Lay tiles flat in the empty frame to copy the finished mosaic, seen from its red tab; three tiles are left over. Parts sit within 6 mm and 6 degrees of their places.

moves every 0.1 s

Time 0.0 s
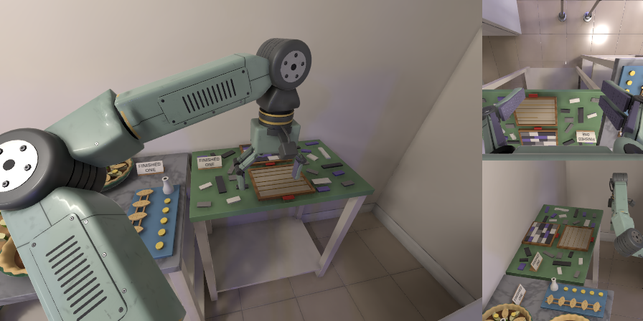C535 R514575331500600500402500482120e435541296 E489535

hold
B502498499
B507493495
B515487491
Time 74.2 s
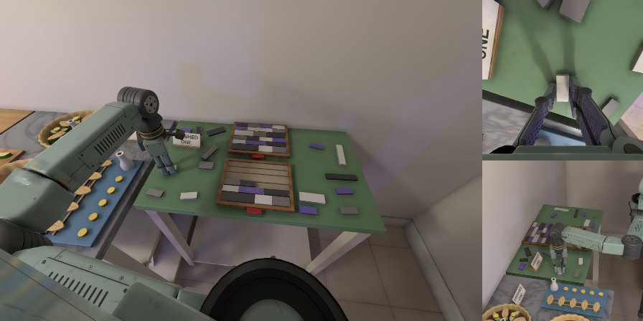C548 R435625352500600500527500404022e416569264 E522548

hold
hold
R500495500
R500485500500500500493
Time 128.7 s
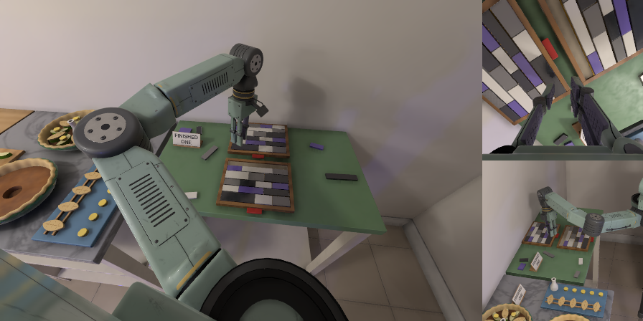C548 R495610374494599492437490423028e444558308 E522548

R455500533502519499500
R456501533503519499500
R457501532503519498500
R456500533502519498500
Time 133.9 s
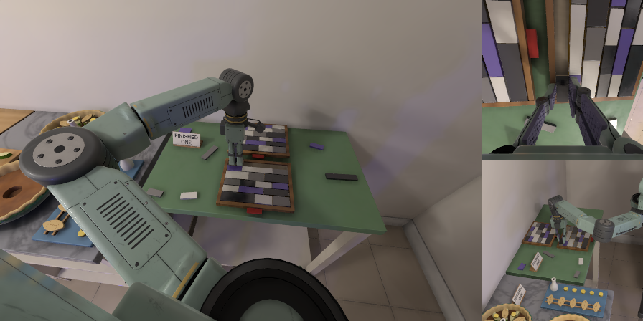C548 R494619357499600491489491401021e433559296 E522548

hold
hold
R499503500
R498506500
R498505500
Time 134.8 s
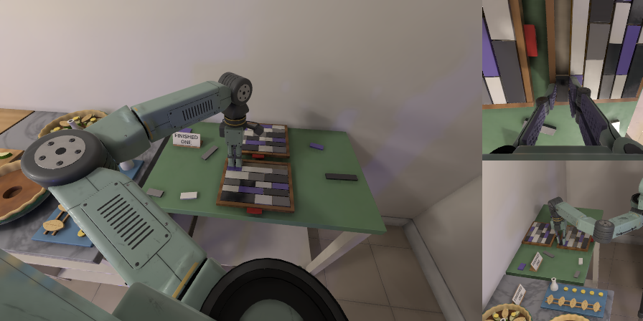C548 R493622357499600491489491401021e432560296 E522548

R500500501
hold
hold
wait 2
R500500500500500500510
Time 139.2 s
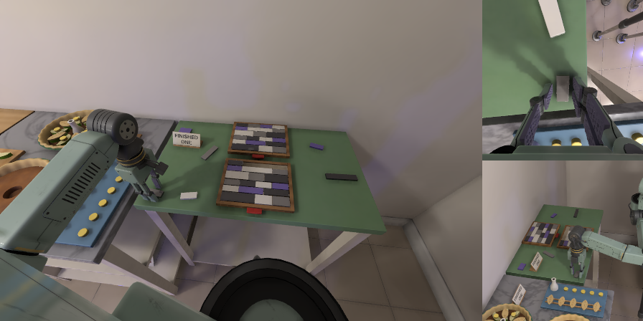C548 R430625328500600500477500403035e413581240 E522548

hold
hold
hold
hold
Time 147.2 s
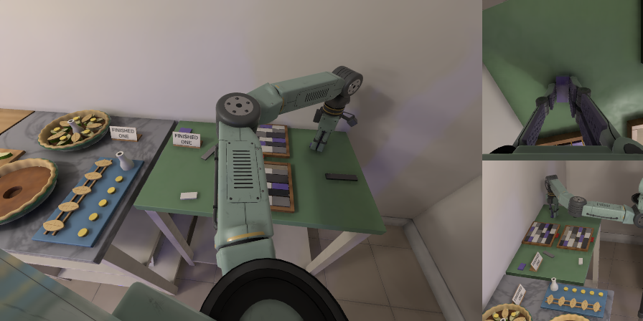C548 R573626380500600500461500408021e496565333 E522548

hold
R500498500
R500490500500500500493
R498481499500500500504
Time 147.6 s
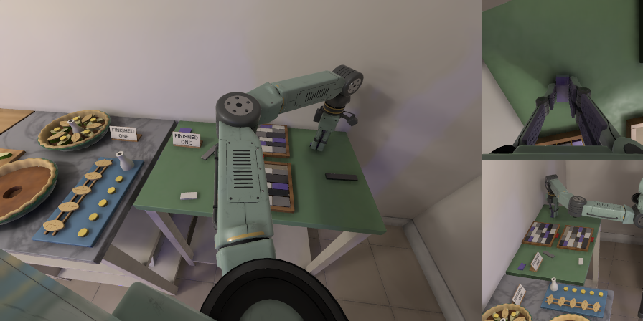C548 R573624380500600500461500408021e496564333 E522548

R488477494499498500500
R477480488498496500500
R467487484498495501500
R461494480498494501500
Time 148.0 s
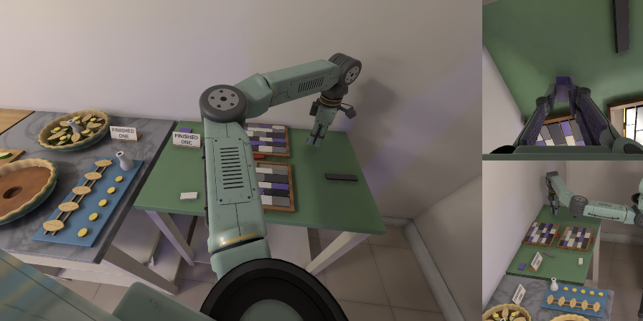C548 R564616376500600499465499406021e487559330 E522548

R457499479498494501500
R457500479497494501500
R459500479497494501500
R458501478497494501500
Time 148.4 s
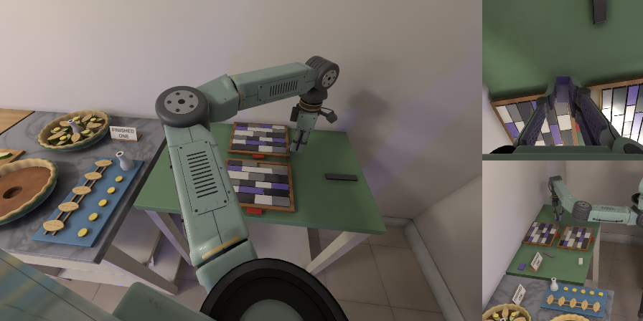C548 R546615367499600497474496403021e468557324 E522548

R458500479497494501500
R458500480497493500500
R460502480497493500500
R465503482497494501500
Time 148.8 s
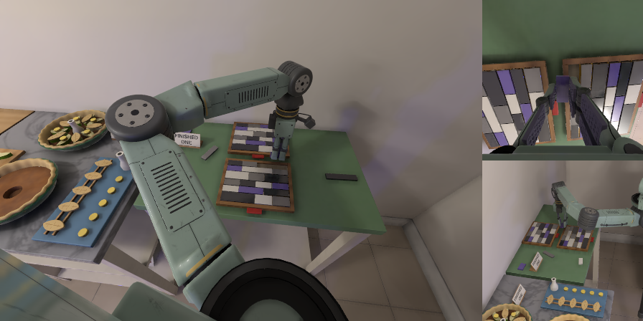C548 R528616358500600493484493402021e452556314 E522548

R474506487498495501500
R482509491499497500500
R491509495499499500500
R496506498
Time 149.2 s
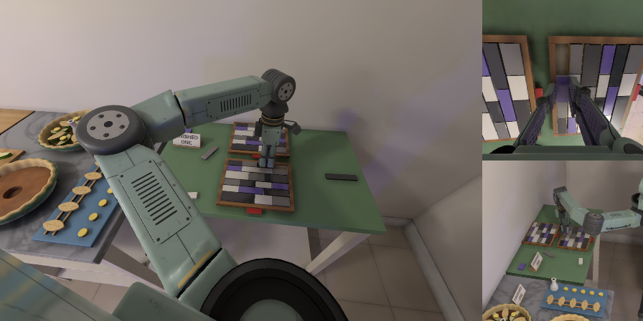C548 R520619354500600491489491401021e445558309 E522548

hold
R500501501
hold
hold
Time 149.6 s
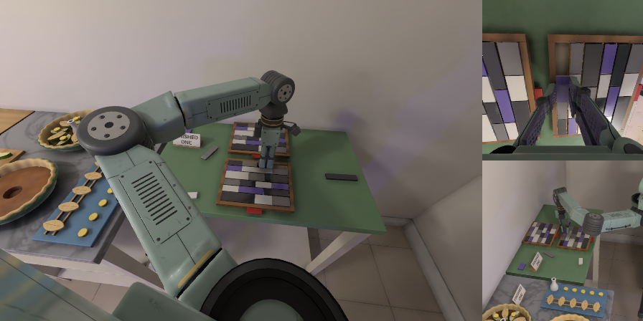C548 R519620354499600491489491401021e445558309 E522548

R500503500
R499505500500499500500
R499505500
R499503500
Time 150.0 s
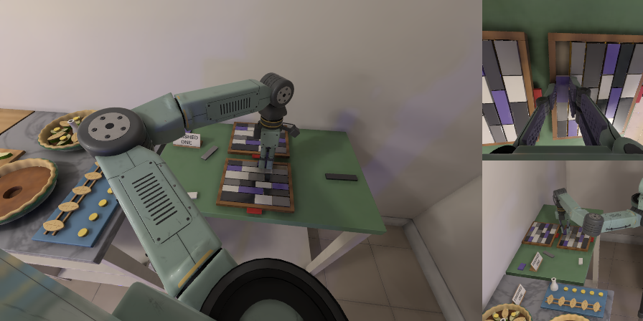C548 R519621354499600491489491401021e444559309 E522548

R499502501
hold
hold
hold
R500500501500500500510
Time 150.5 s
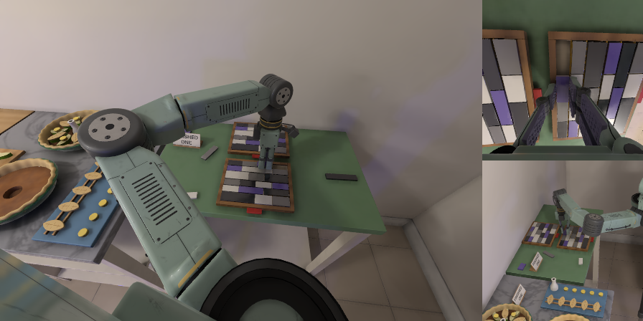C548 R519622354499600491489491401021e444559309 E522548

R500500501500500500507
hold
R500501500
R500499500
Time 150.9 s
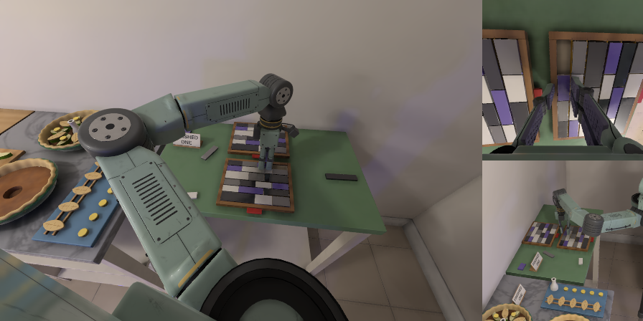C548 R519622354499600491489491401028e444559309 E522548

R500492500
R495486497500500500507
R480488490501499500500
R464493483501498500500
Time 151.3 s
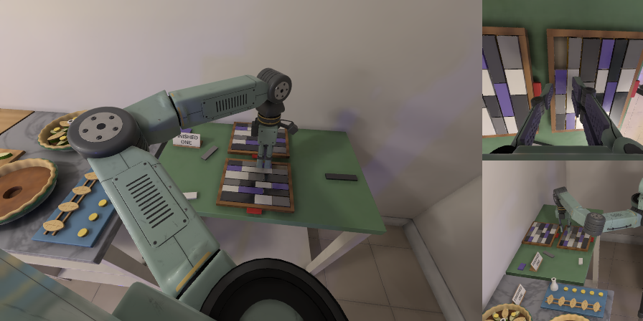C548 R515618352499600492490492401035e441557305 E522548

R456498479501497500500
R453500478502496500500
R452500478502496500500
R452500478501496500500
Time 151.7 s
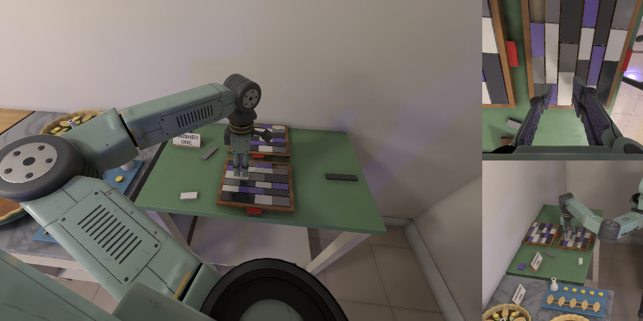C548 R495617343500600495495495400035e427557287 E522548

R451500477501496500500
R452500477501496501500
R453500477501496501500
R453501478501496500500
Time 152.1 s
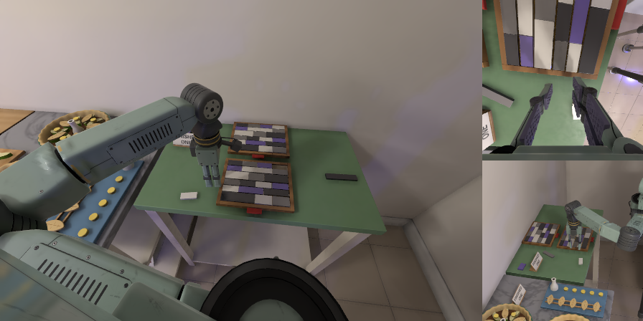C548 R474617333500600497501497400035e418559264 E522548

R456502479502496500500
R462505482502496501500
R474509487501497501500
R486511494
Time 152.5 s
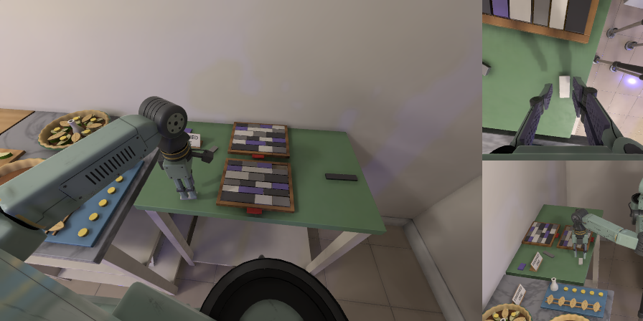C548 R458619326500600500507500400035e415563247 E522548

R494509498500499500500
R498505499
hold
hold
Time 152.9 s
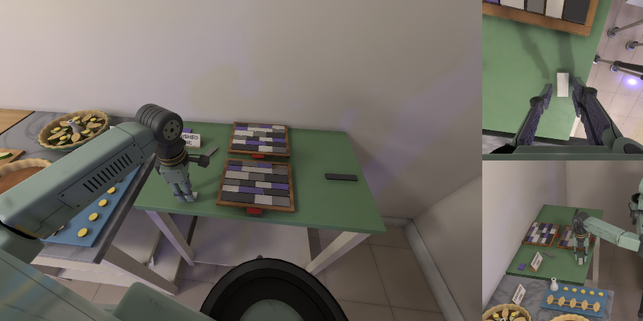C548 R457622325501600500508500400035e414565245 E522548

R500506500
R500512499
R500511499500499500500
R500505500
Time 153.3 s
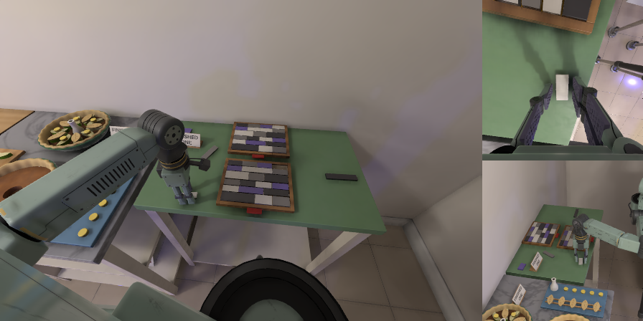C548 R457625325500600500508500400035e414566245 E522548

hold
hold
hold
R500500500500500500480
hold
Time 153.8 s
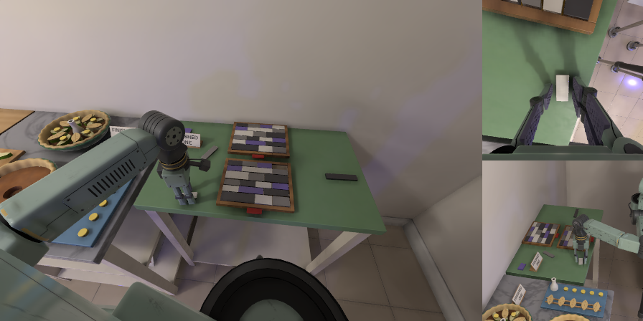C548 R457626325500600500508500400035e414567245 E522548

hold
hold
hold
hold
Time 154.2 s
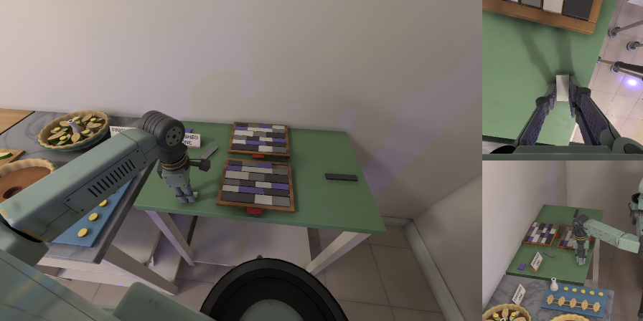C548 R457626325500600500508500400021e414567245 E522548

R500495500
R500486500500500500493
R507479503500501500504
R522477508499502500500
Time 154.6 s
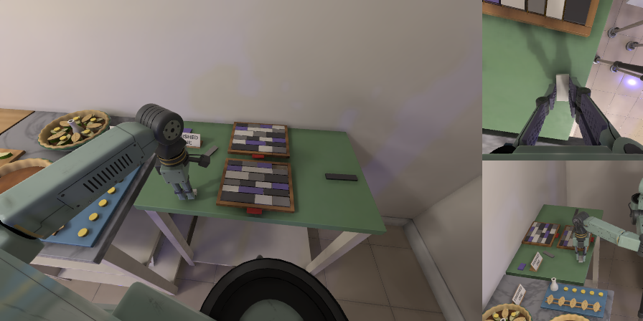C548 R458620325501600500508500400021e415564246 E522548

R535483513498503500500
R545492517498503500500
R548498519499503500500
R550499519499503500500
